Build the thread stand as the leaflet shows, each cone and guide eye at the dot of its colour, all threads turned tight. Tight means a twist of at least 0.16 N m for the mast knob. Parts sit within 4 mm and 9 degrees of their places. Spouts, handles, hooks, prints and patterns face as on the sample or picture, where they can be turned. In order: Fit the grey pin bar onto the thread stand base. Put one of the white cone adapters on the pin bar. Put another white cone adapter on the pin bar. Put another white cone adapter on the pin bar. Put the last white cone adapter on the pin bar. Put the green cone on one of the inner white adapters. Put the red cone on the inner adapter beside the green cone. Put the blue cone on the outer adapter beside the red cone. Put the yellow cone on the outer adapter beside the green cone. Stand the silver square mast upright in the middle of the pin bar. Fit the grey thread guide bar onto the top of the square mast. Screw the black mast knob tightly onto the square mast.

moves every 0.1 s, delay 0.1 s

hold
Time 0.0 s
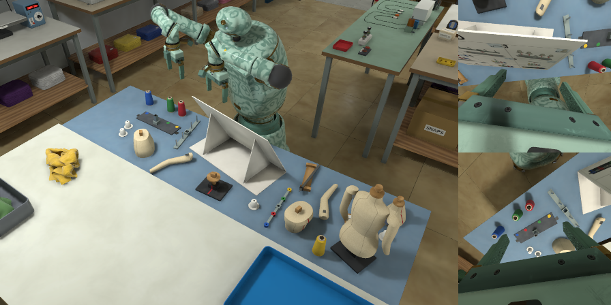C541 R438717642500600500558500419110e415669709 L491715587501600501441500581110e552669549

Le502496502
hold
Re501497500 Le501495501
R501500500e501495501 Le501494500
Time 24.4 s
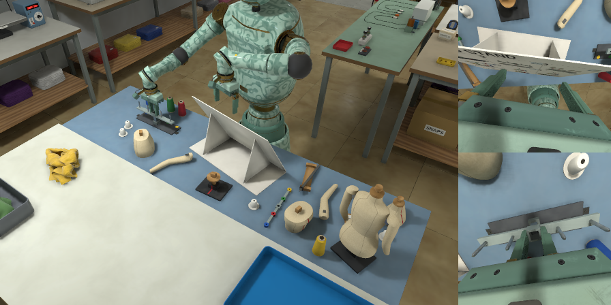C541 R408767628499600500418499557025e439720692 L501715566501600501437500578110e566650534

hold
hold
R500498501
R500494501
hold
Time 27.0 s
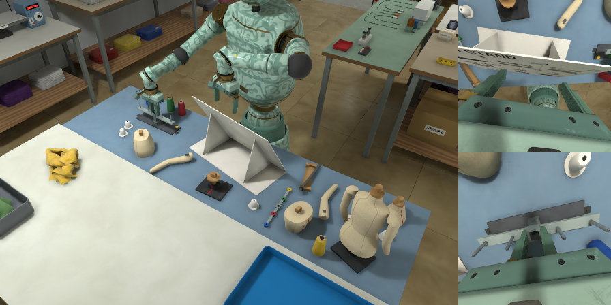C541 R408768628499600500418499557025e439720693 L501715566501600501437500578110e566650534

R501505501
R501511501
R501513501
R501512501
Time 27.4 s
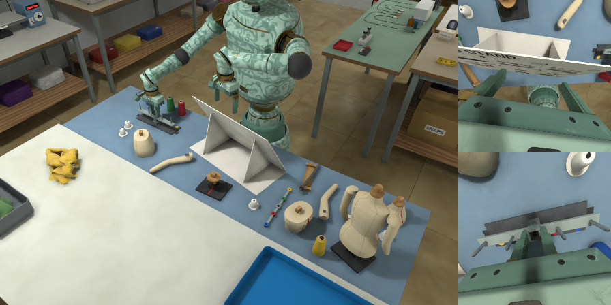C541 R408771628499600500418499557025e440721693 L501715566501600501437500578110e566650534

R501509501
R501507501
hold
hold
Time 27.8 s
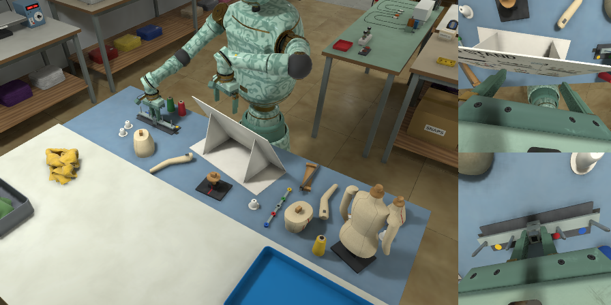C541 R408775628499600500418499557025e441722693 L501715566501600501437500578110e566650534

R501501501501500500517
hold
hold
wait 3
R500490501
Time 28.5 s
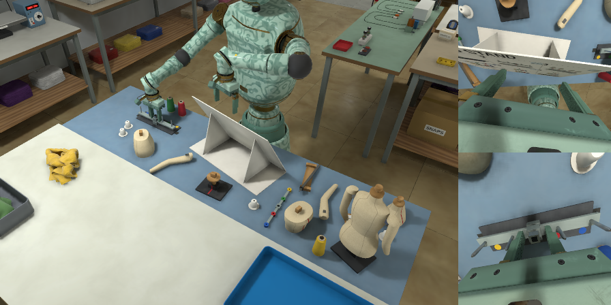C541 R408775628499600501418499557042e441722692 L501715566501600501437500578110e566650534

R499479501499501500500
R498467500498503502500
R495461499496506504503e493492506
R484469497494509506500
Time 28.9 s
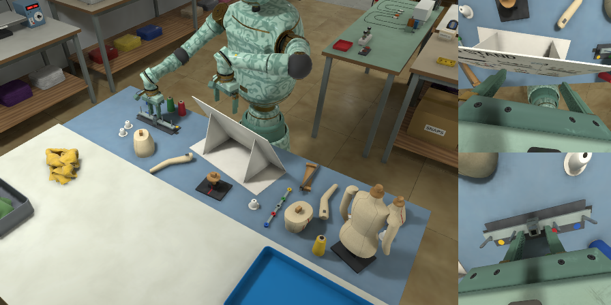C541 R408765628497600498420498560042e438719695 L501715566501600501437500578110e566650534

R473483495493511508500
R462496493492512509500
R454504491492512509500
R451508491492511509500
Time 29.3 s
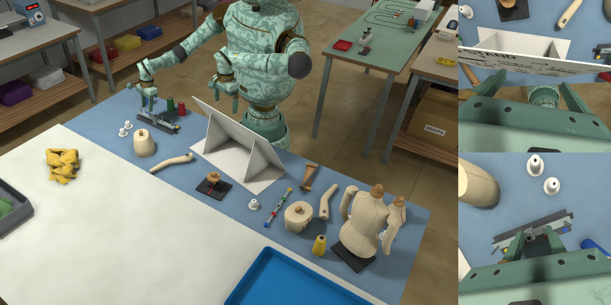C541 R394759626484598489431497573045e437717694 L501715566501600501437500578110e566650534

R452509491491511509500
R458511493491511510500
R467514495492510509500
R480516497494508507500
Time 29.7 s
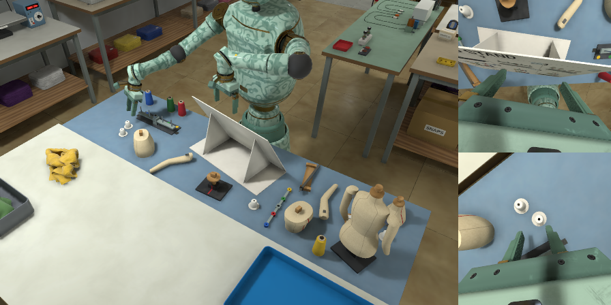C541 R376763623471594482443498582045e436715690 L501715566501600501437500578110e566650534

R491514499496506505500
R497509500
hold
R501500500500500501500
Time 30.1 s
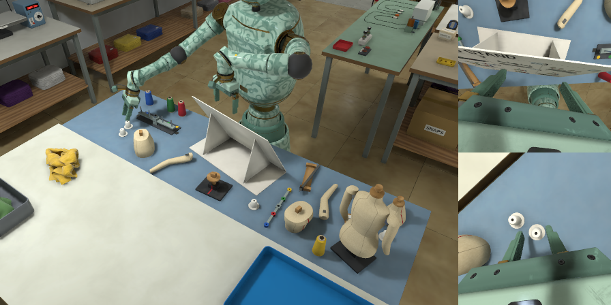C541 R370768622463590479451500587045e437717689 L501715566501600501437500578110e566650534

hold
hold
R500508500
R500516501
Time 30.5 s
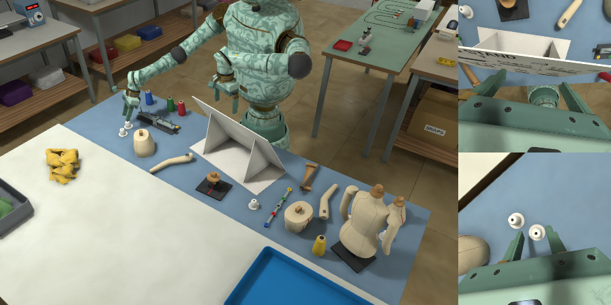C541 R371769622462590479451499587045e437717689 L501715566501600501437500578110e566650534

R500520501
R500520501
R500516501
R501511500
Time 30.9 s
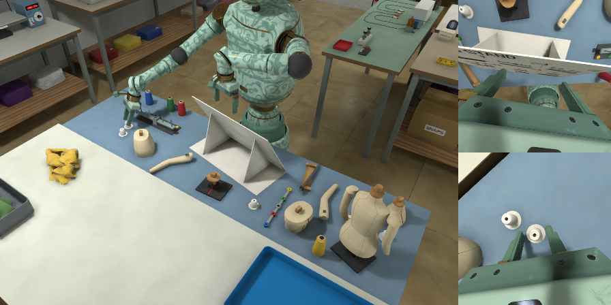C541 R370778622462590479451499587045e439718687 L501715566501600501437500578110e566650534

R501506500
hold
hold
R500499500500500500460
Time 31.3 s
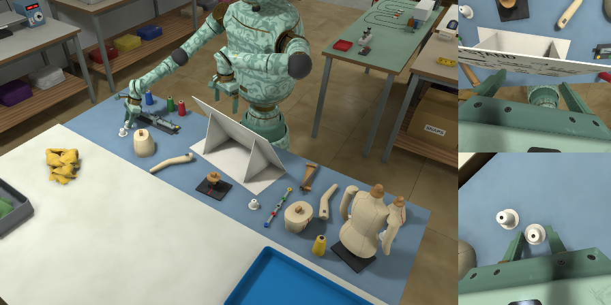C541 R370780622462590479451499587045e439718687 L501715566501600501437500578110e566650534

R500499500500500500460
R500499500500500500464
hold
hold
hold
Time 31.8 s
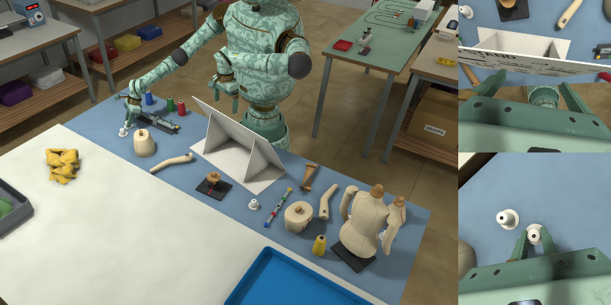C541 R370780622462590479451499587025e439718686 L501715566501600501437500578110e566650534

R501489500
R502478500
R507470503
R514467507
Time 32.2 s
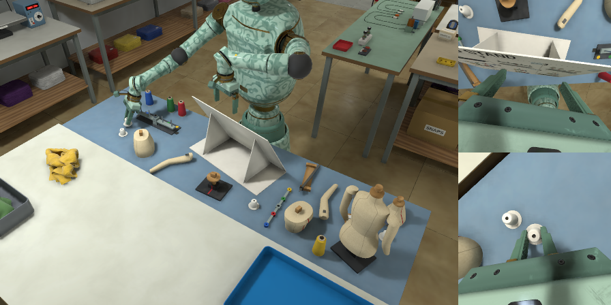C541 R372772623462590479451499587025e438718690 L501715566501600501437500578110e566650534

R525469512
R535474517
R539477519
R539479519e508510527
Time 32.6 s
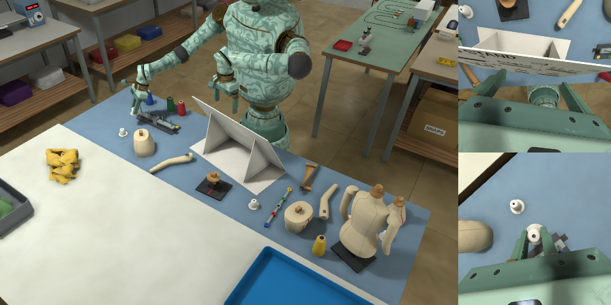C541 R383761628462590479451499587025e439721700 L501715566501600501437500578110e566650534

R534487516
R527496512
R516505507
R507511503
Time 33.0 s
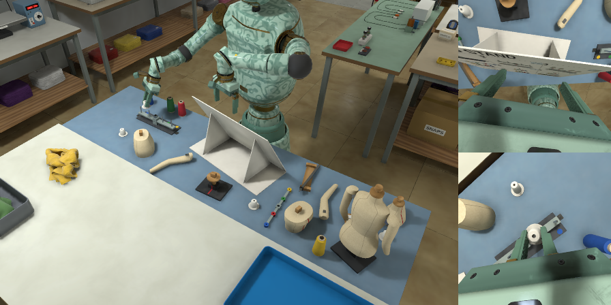C541 R397757634462590479451499587025e442724710 L501715566501600501437500578110e566650534

R503509501
hold
hold
R500499500
R500500500
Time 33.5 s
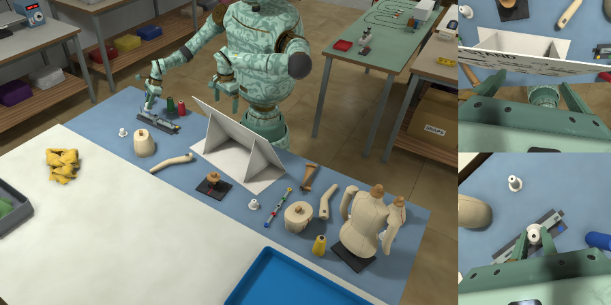C541 R398760634462590480451499587025e443725711 L501715566501600501437500578110e566650534

R500506500
R501512500
R501517500
R500519500
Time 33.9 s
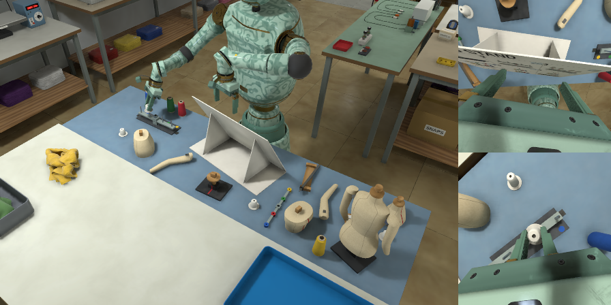C541 R398765634462590480451499587025e445726711 L501715566501600501437500578110e566650534

R500516500
R500513501
R501510501
R500508500
